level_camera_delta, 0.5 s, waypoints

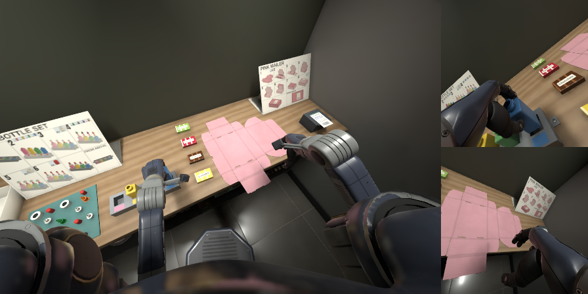R 244 475 294, 0 100 -1, 13 1 99, 68, tips 15 5 125, 24 88 125, 6 89 125, -10 41 66, -21 39 60. L -250 587 279, -12 95 27, 39 30 -87, 37, tips 14 -18 124, 24 -70 125, 7 -70 125, -10 -43 56, -22 -42 51. Base. Camera 711, 0 82 57, 100 0 0

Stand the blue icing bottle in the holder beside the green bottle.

R500500500500500500499t500500500i500500500m500500500r500500500l500500500 L501512500500500500486t501478495i499509498m500510497r500501501l500500500 B500500500
